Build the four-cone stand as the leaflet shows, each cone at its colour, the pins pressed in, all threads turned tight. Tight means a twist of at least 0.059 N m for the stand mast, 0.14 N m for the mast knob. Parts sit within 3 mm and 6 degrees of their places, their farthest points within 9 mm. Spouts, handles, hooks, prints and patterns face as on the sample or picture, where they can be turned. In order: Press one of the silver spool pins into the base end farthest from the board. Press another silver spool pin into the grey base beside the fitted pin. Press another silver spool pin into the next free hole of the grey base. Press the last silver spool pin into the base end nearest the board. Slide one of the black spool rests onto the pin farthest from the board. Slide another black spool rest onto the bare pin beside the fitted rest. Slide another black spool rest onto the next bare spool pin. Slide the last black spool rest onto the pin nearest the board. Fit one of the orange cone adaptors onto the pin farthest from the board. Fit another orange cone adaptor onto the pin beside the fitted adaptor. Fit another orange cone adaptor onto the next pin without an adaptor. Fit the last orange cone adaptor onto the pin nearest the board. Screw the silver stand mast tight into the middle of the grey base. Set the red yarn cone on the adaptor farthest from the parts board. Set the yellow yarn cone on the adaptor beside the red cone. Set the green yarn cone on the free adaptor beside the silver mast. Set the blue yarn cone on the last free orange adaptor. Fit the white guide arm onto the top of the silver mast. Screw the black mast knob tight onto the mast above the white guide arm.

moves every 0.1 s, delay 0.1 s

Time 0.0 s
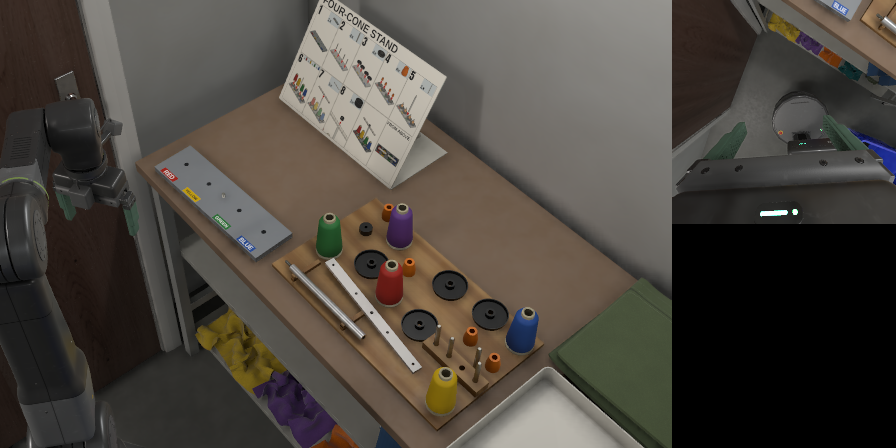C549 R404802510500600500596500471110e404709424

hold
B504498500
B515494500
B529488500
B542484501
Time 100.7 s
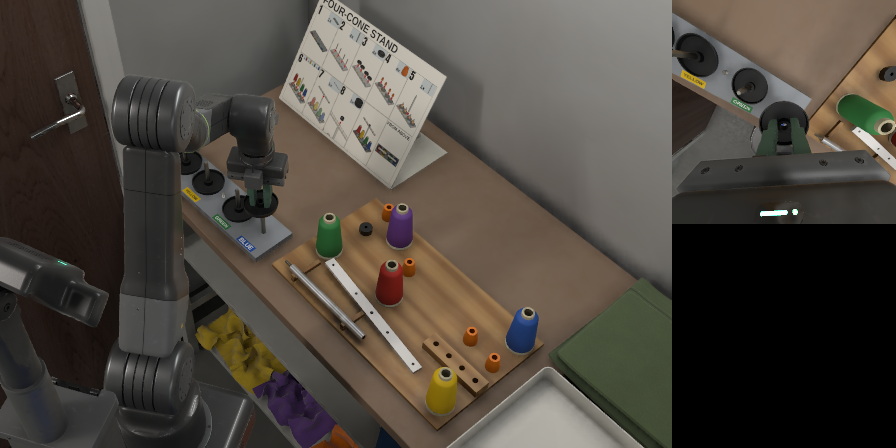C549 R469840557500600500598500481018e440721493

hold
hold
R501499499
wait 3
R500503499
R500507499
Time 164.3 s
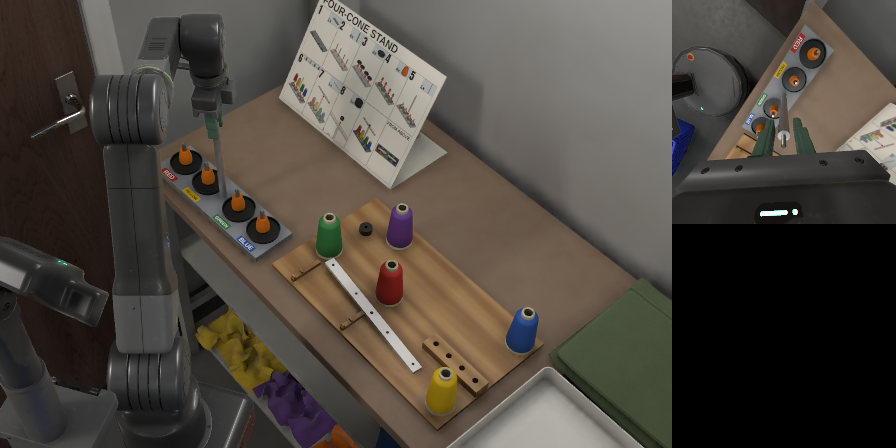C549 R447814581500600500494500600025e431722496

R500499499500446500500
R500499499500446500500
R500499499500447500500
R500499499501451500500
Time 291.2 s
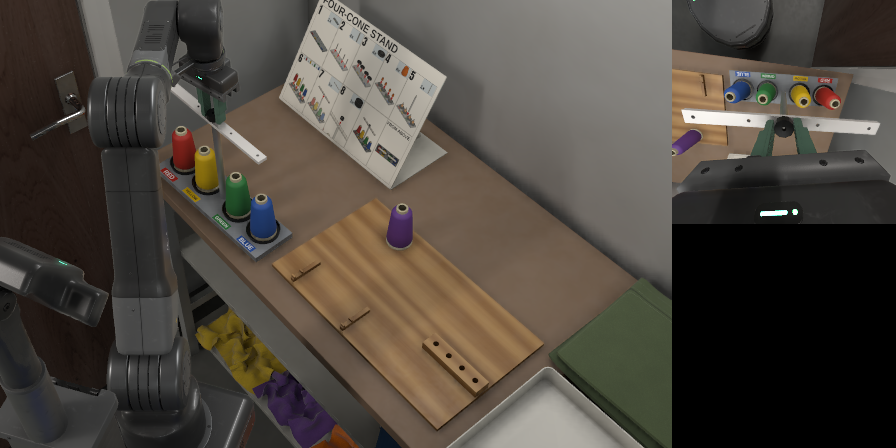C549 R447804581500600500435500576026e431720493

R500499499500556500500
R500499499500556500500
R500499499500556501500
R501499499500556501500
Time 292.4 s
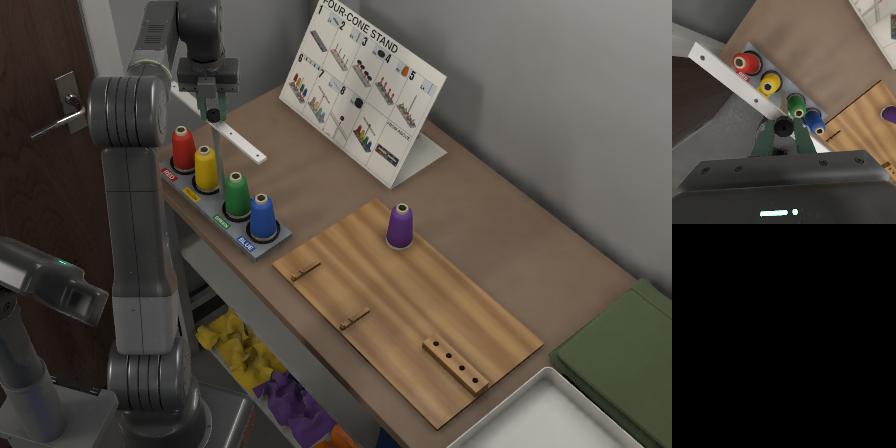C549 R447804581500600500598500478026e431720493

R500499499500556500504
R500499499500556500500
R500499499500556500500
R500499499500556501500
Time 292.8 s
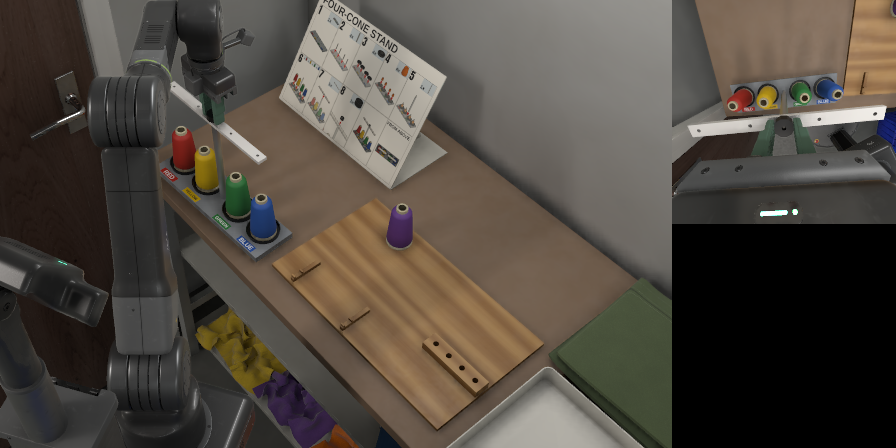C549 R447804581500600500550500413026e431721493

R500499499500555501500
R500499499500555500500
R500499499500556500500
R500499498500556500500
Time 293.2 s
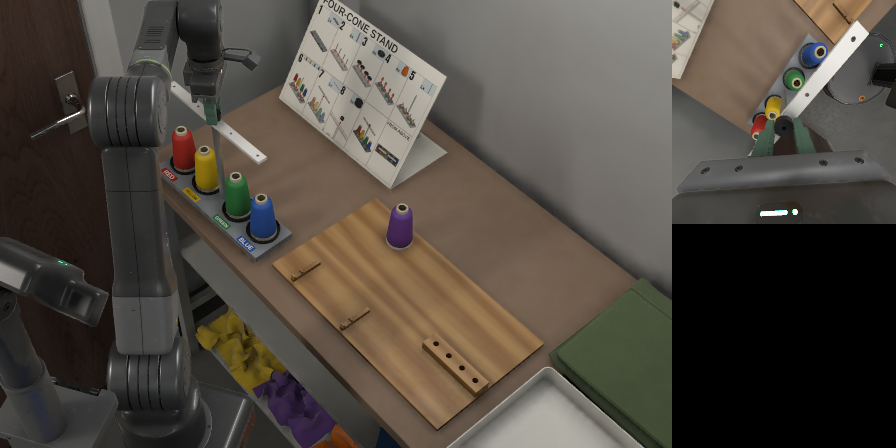C549 R447804581500600500470500405025e431721493

R500499498500555500500
R500498498500551500500
R500498499500544500500
R500498499500526500500
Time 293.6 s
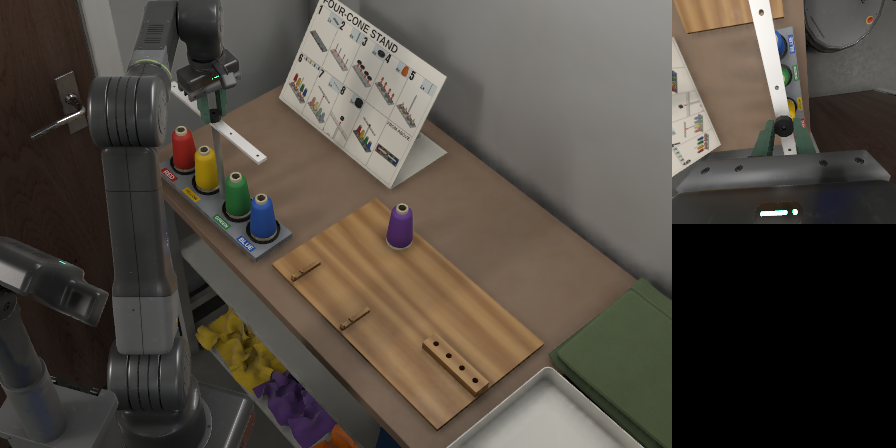C549 R447805581500600500411500454025e431721493

R500498498500509500500
hold
hold
R500498498500500500513
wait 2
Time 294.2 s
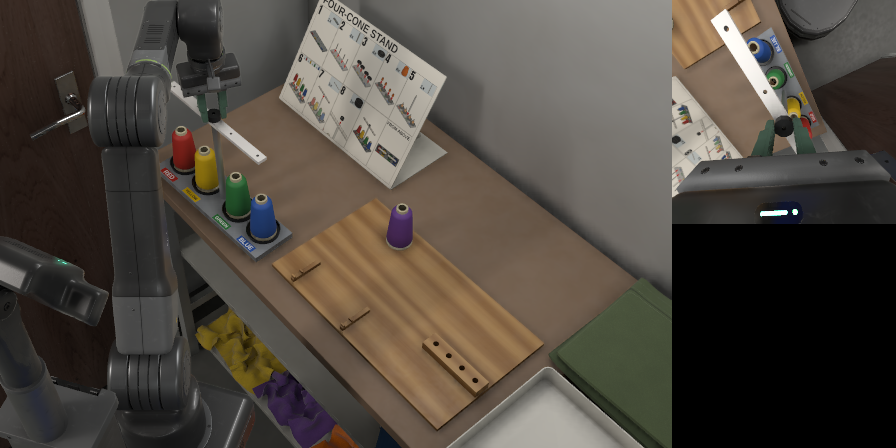C549 R447805581500600500405500468025e431721493

hold
hold
hold
hold
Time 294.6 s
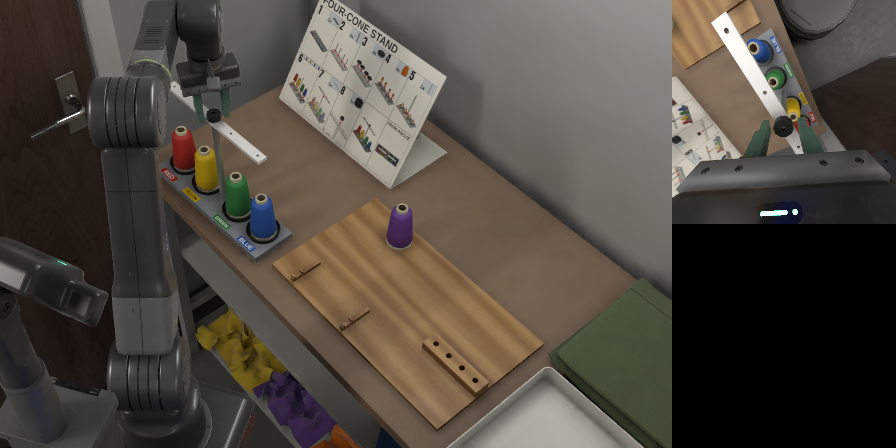C549 R447804581500600500405500468038e431720493

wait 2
R500493499500500500521
R500485497
R499477490
R498473482
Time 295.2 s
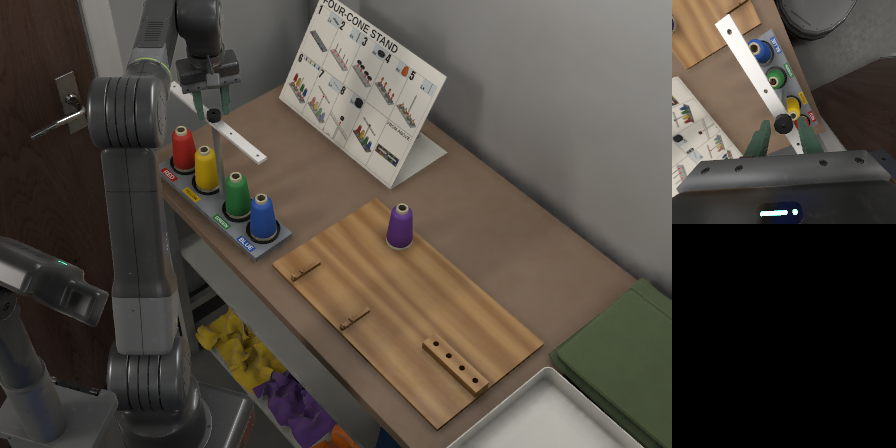C549 R447800580500600500405500468038e431719490

R497477470
R496484461
R495490459
R496494462
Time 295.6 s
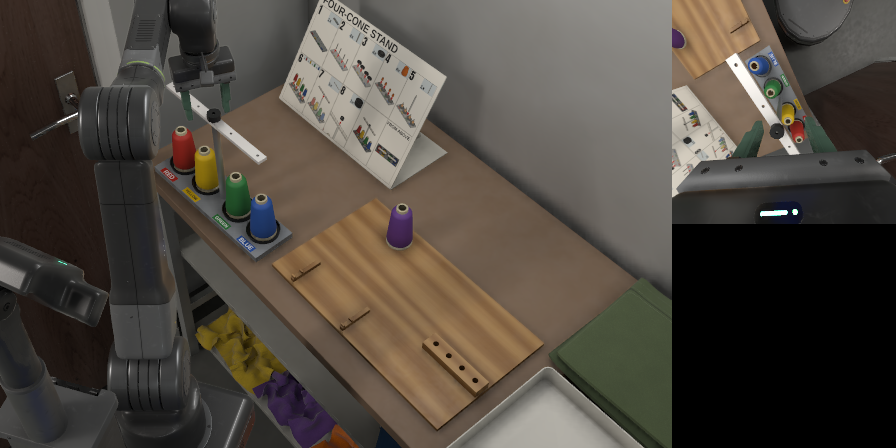C549 R445792567500600500405500468059e430713475

R497497471
R498498481
R499499491
hold
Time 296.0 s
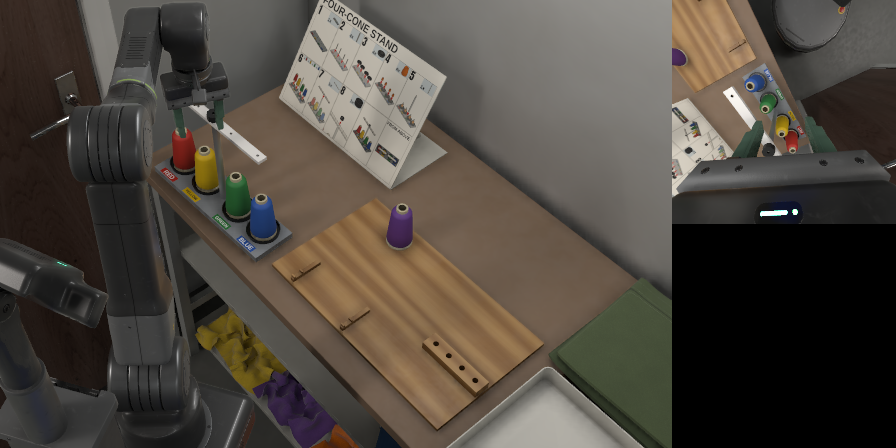C549 R444790556500600500405500467059e430711467

R500500499
hold
R500500500500500500479
R501500503500498500500
R501501508500494500500
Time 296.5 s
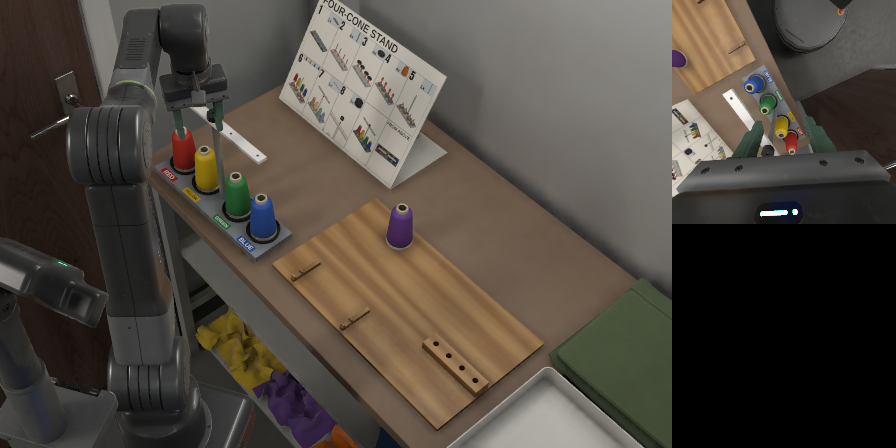C549 R444791557500600500406500467059e430711468

R502503515500490500500
R502504520501487500500
R503505523501485500500
R503504525500483500500
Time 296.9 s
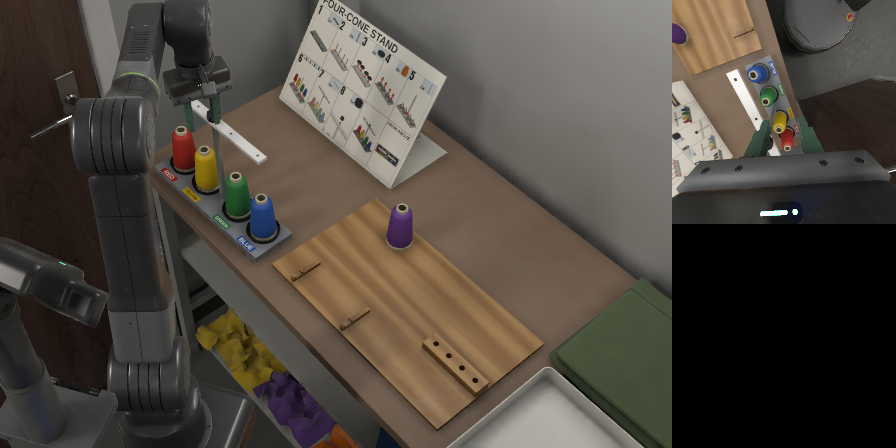C549 R445792565500600500413500450038e430713475

R503505526500483500500
R503506526500483500500
R503508524500483500500
R503511521500483500500
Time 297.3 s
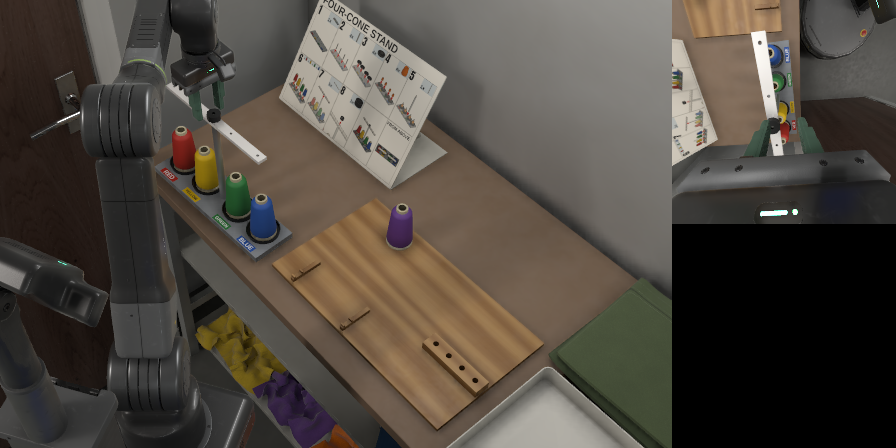C549 R446795576500600499429500429038e431718487

R502516514501484500500
R501519507501486500500
R501516502501489500500
R501511500500490500500
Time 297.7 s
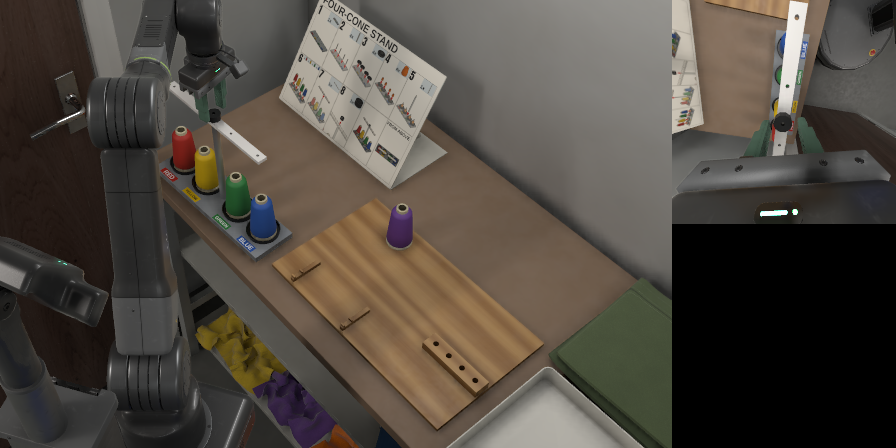C549 R447803581500600500446500416038e431720493

R500506499500479500500
R500501499500466500500
R500499499500456500500
R500499499500450500500
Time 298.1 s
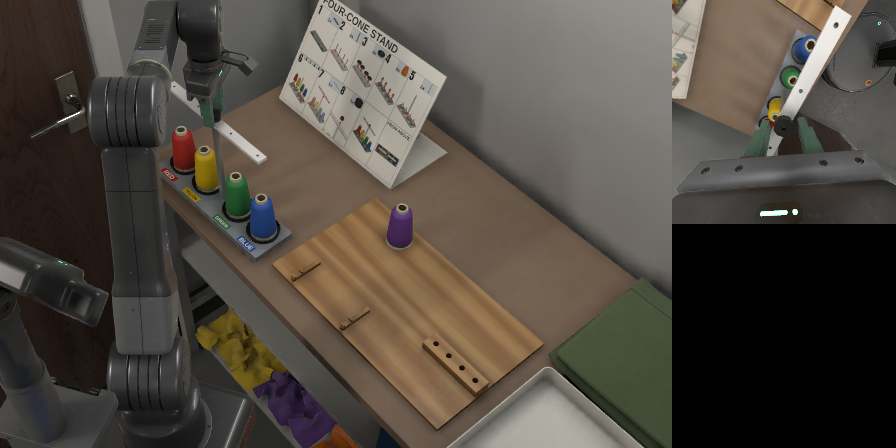C549 R447804581500600500489500401038e431721493

R500499499500447500500
R500499498500447500500
R500499498500447500500
R500499499500447500500
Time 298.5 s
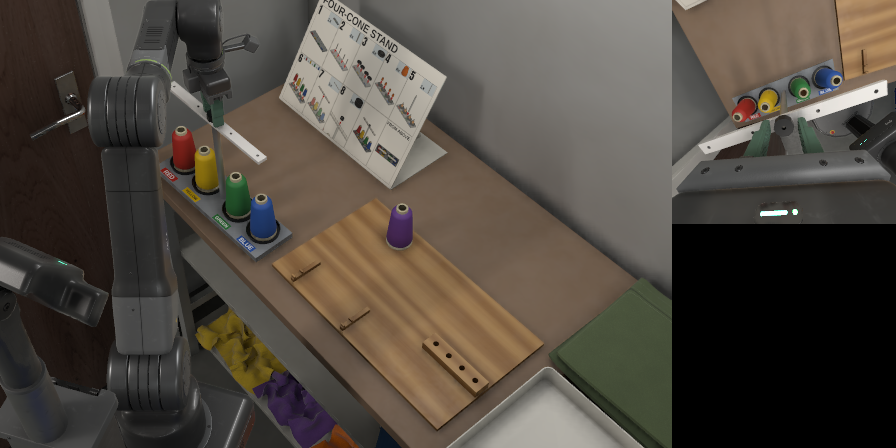C549 R447804581500600500562500422038e431721493

R500499499500448500500
R500500499500448500500
R500499499500447500500
R500499499500447500500
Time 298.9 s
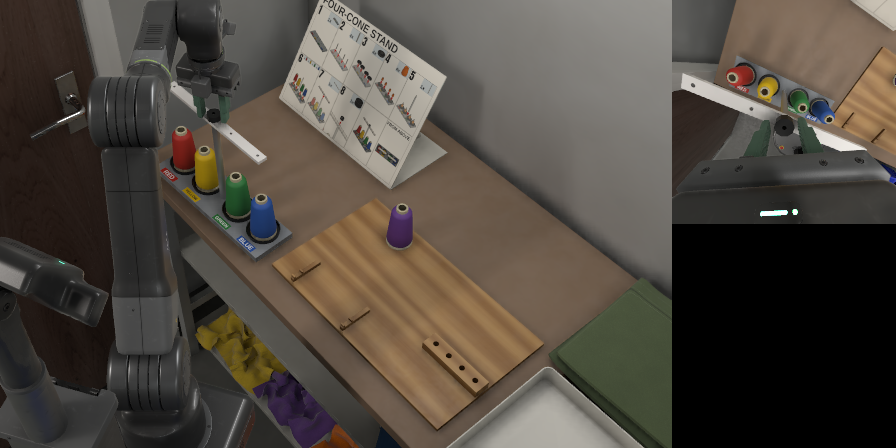C549 R447804581500600500599500489038e431721493

R501499499500447500500
R501500499500447500500
R500499499500447500500
R500499499501447500500
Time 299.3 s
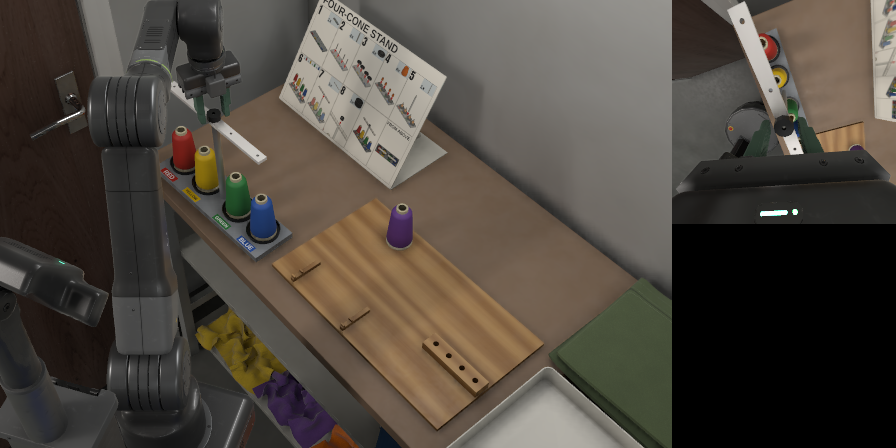C549 R447804581500600499578500563038e431721493

R500499499501447500500
R500499498500447500500
R500500499500448500500
R500500499500448500500
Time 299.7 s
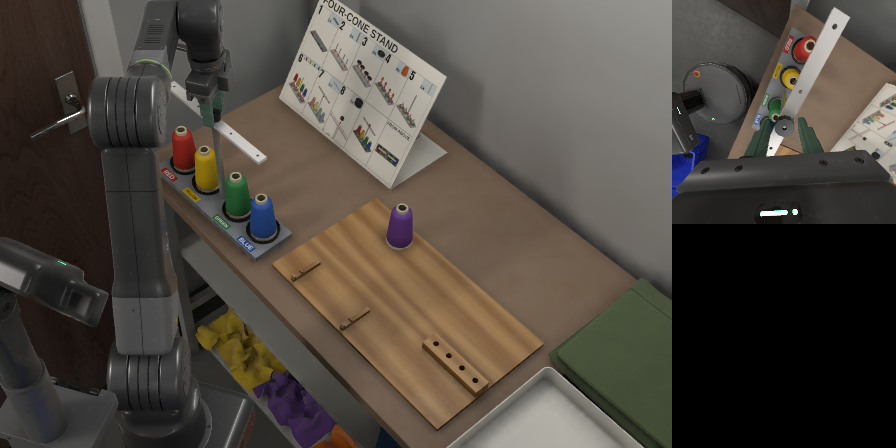C549 R447804581500600500511500599038e431721493

R500499499500447500500
R500499499501447500500
R500499499501447500500
R501499499500448499500
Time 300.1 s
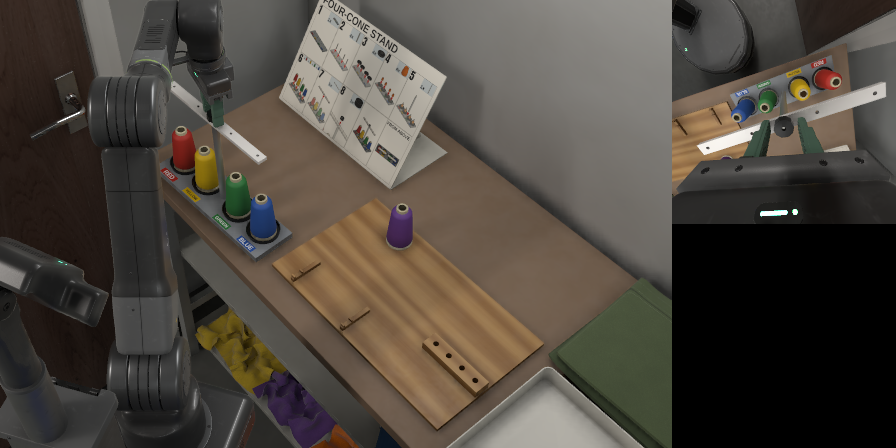C549 R447804581500600500437500578038e431720493

R500499499500452499500
R500500499500459500500
R500499498500475501500
hold
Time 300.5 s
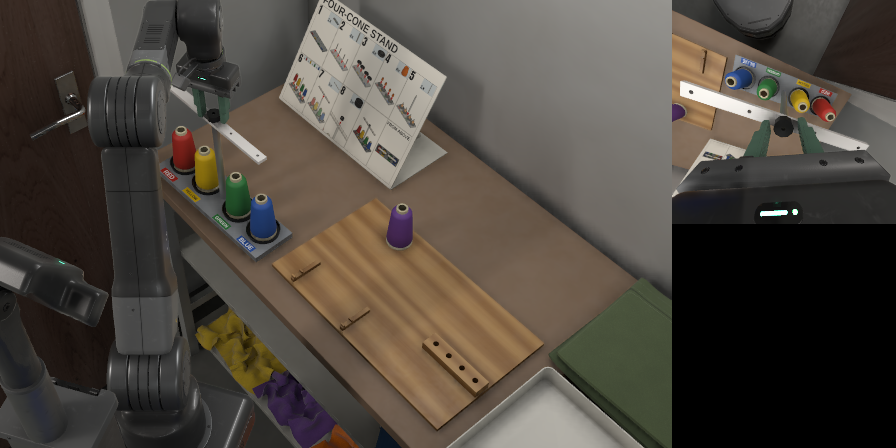C549 R447804581500600500405500531038e431721493

hold
hold
R500499499501500500483
hold
hold
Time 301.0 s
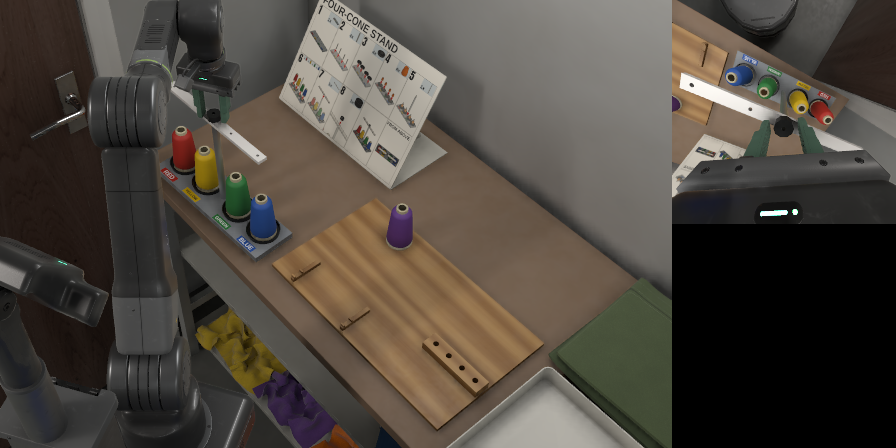C549 R447804581500600500405499530038e431720493

hold
hold
hold
hold
R500500499500500500493
hold
R500500499500500500504
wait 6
R500500499500518500500
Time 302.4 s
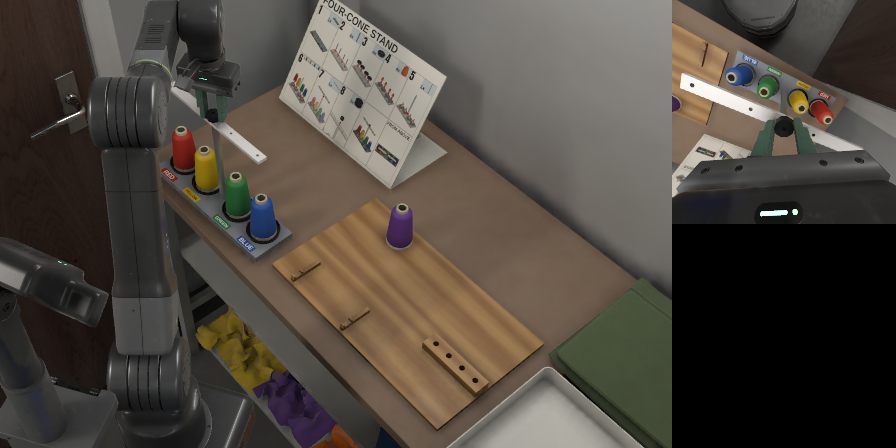C549 R447804581500600500405499530027e431720493

R500500499500537500500
R500500499500548500500
R500500499500553500500
R500500499500556500504
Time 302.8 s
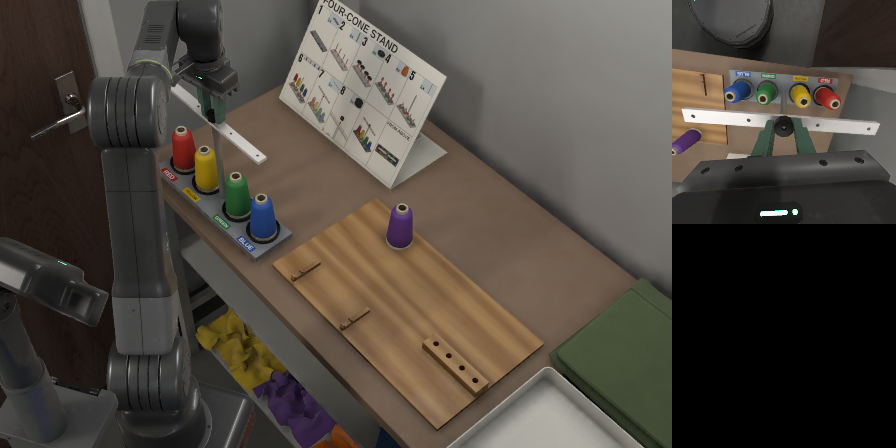C549 R447804581500600500434500575026e431720493

R500499499500557500500
R500499499500558501500
R500499499500558501490
R500499499500557500490
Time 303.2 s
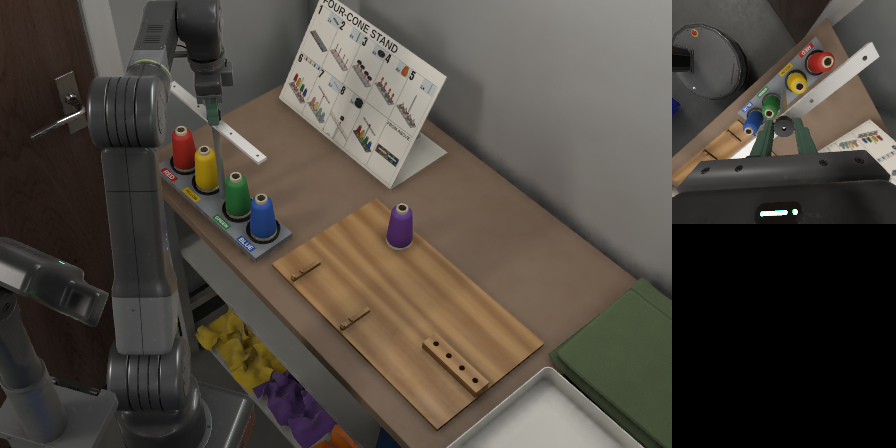C549 R447804581500600500512500599027e431721493

R500499498500556500494
R500499498500556500500
R501499498500557500500
R500499498500558500490
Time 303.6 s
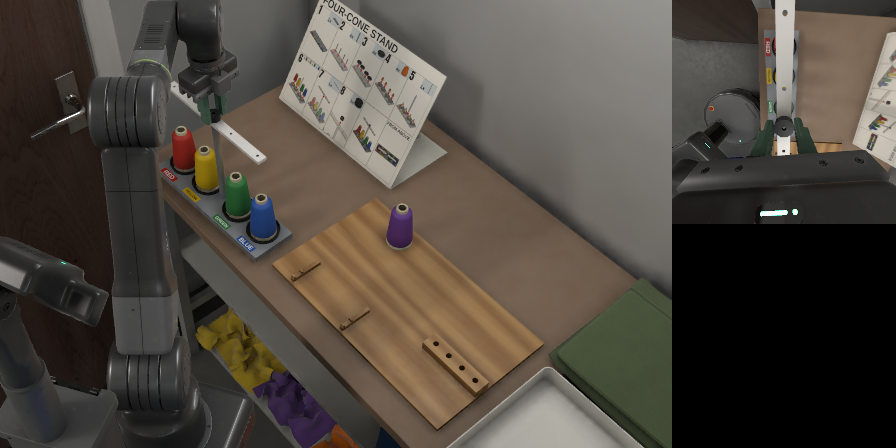C549 R447804581500600500581500559028e431720493

R500499499500558500490
R500499499500557501493
R500499499500557500490
R500499499500557500490
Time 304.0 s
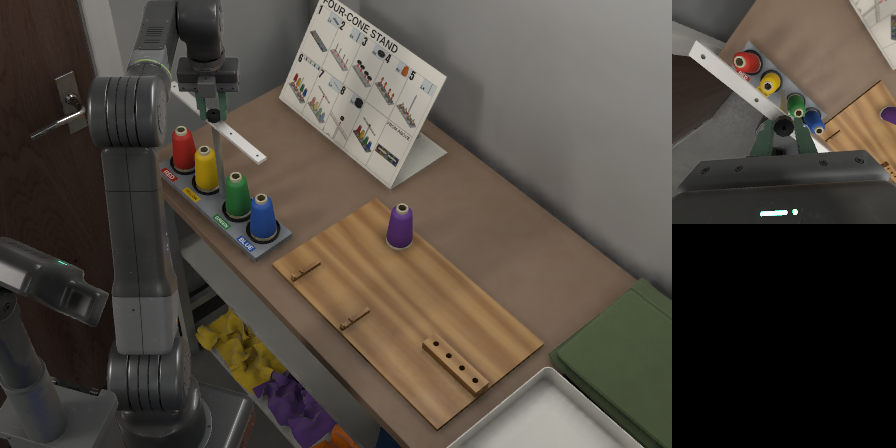C549 R447804581500600500598500479028e431721493

R500499499500556500500
R500500499500556500500
R500500499500558500490
R500500499500558500490
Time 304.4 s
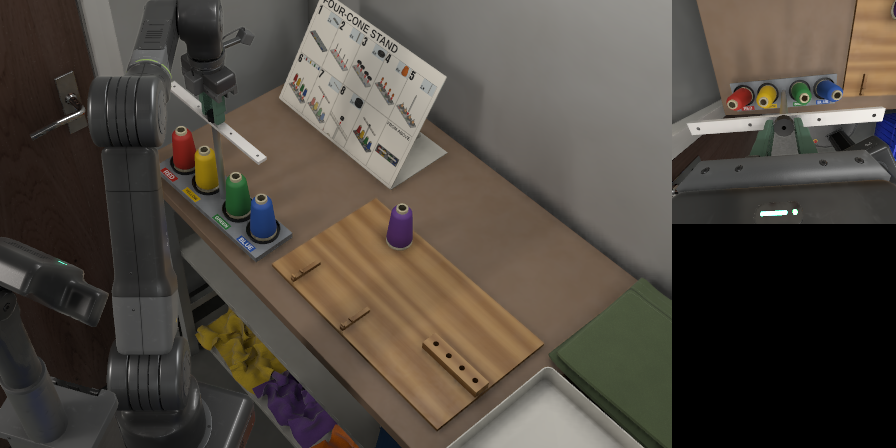C549 R447804581500600499551499414028e431721493

R500499499501557500500
R500499499501557500500
R500499498500557500490
R500499498500557501500
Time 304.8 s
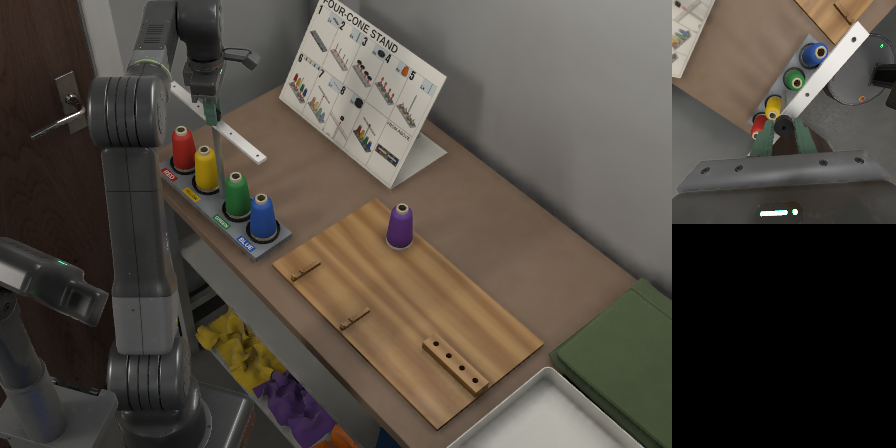C549 R447804581500600500470500405027e431721493

R500499498500555500500
R501499498500552500500
R500499499500545500490
R500499499500527500500
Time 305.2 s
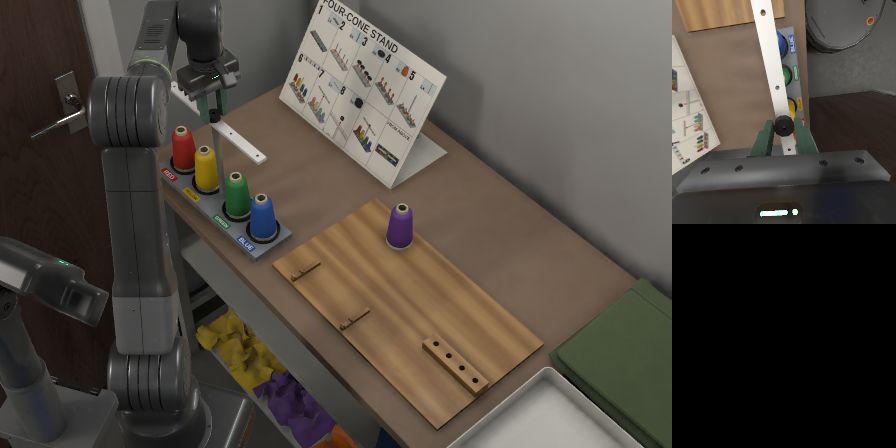C549 R447804581500600500412500453027e431720493

hold
R500500499500501500494
hold
hold
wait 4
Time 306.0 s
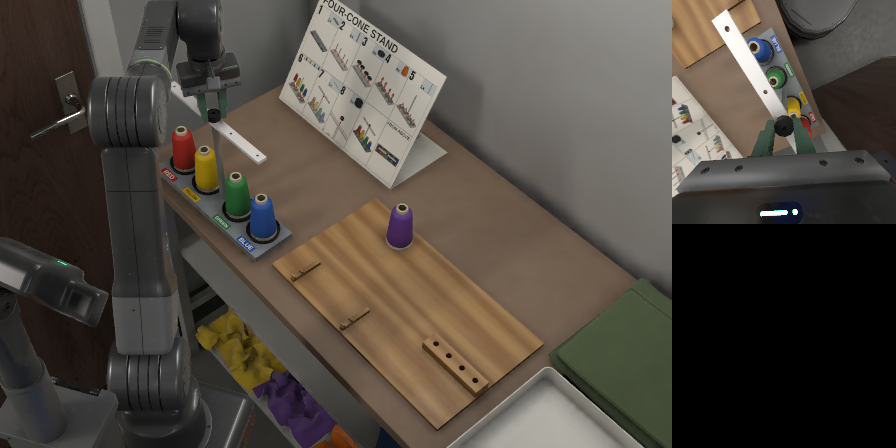C549 R447804581500600500406500467026e431721493

R500499498500501500513
hold
R500499499
hold
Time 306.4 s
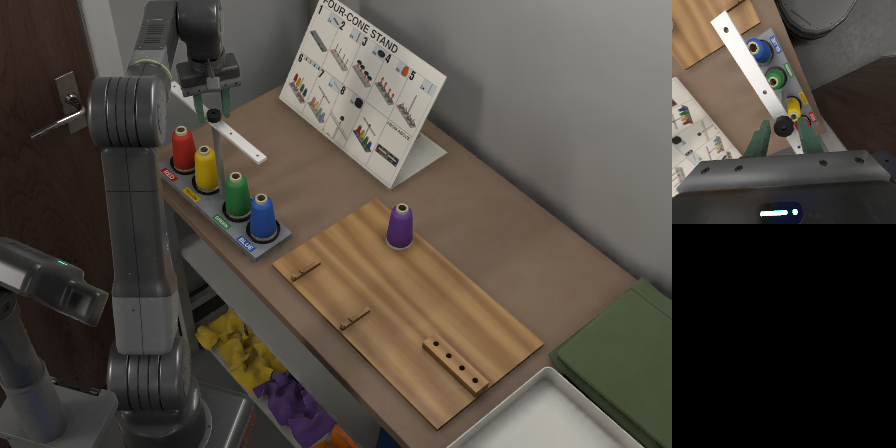C549 R447804581500600500405500468039e431721493

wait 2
R500492498500499500521
R500484497
R499474491
R498470483
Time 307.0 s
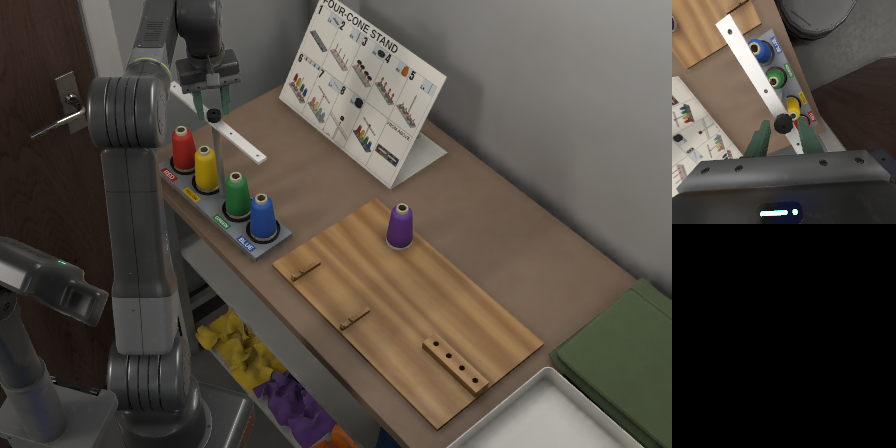C549 R447800580500600500406500467057e431719491

R497471471
R496478462
R496485459
R496490461
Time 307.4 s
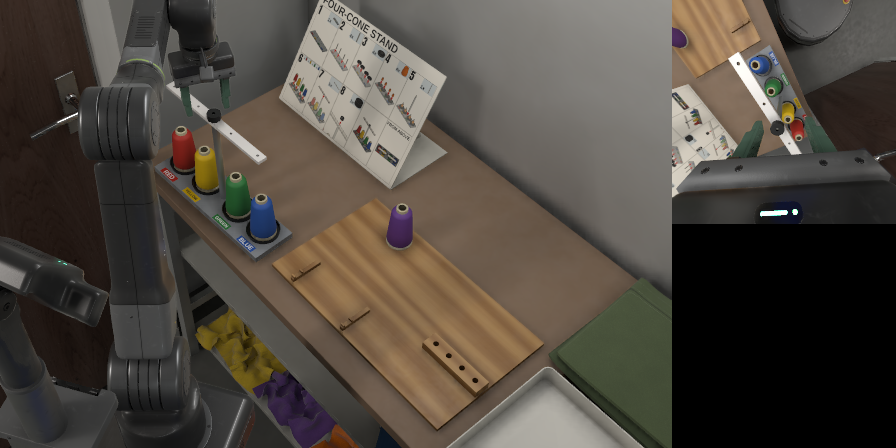C549 R445789568500600500405500467060e430713475

R496494470
R497496479
R499498490
hold
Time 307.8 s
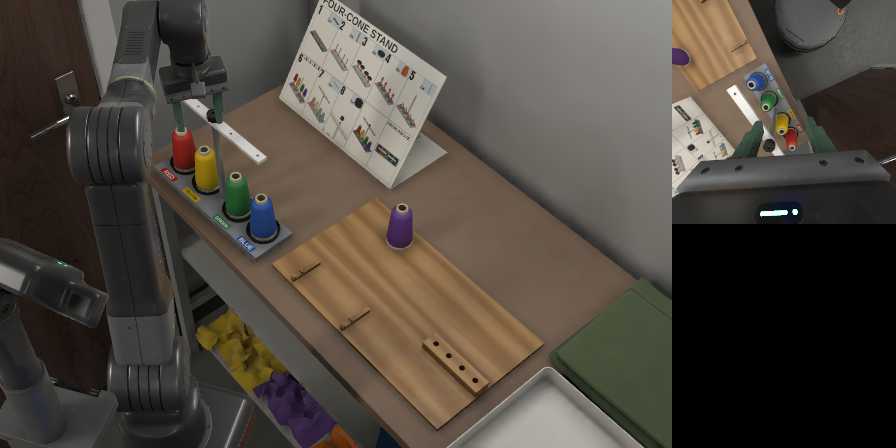C549 R444787556500600500406500467060e430711466

hold
hold
hold
hold
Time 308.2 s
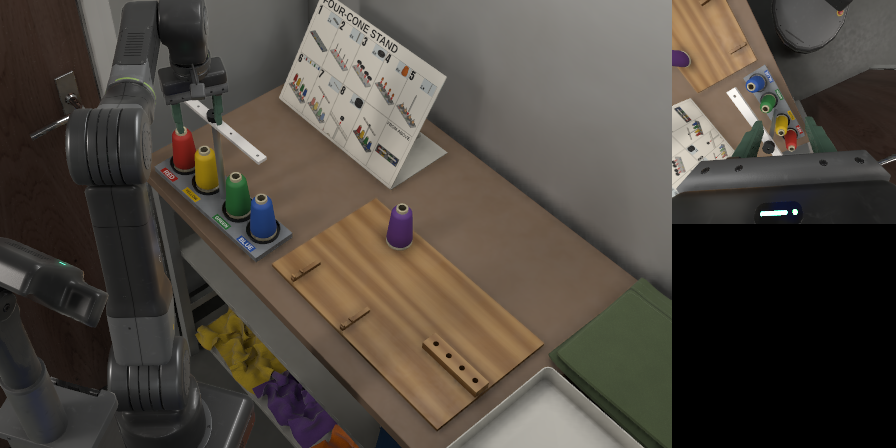C549 R444787556500600500405500467060e430711466

hold
hold
hold
hold
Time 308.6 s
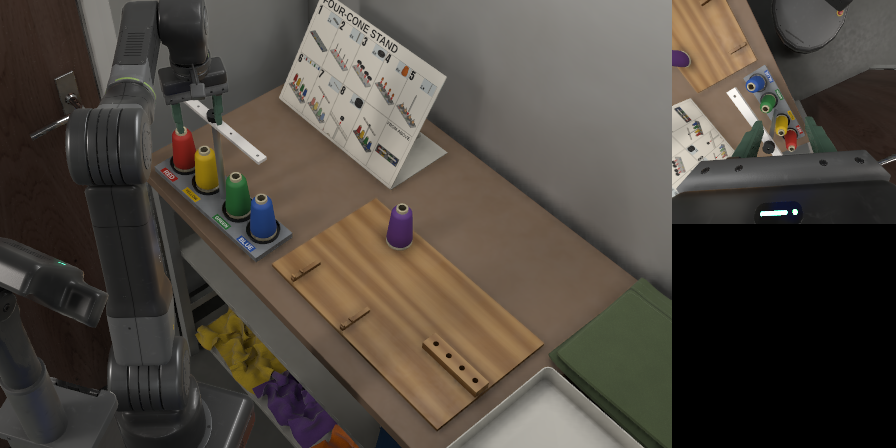C549 R444787556500600500405500467060e430711466

hold
hold
hold
hold
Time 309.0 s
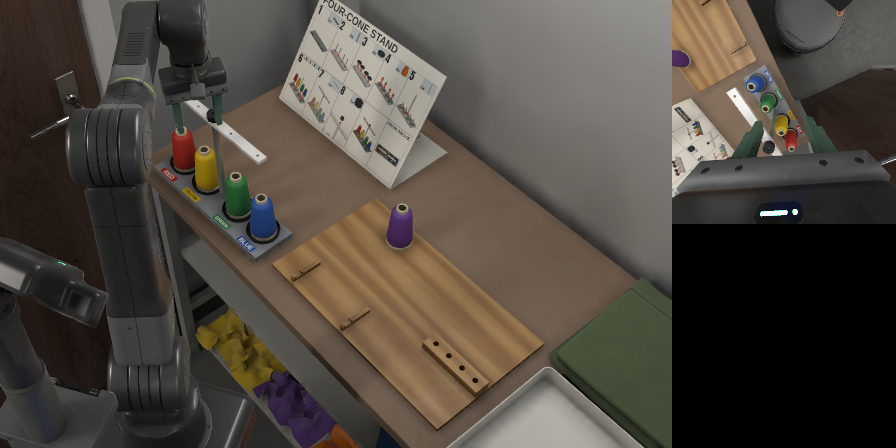C549 R444787556500600500405500467060e430711466

done
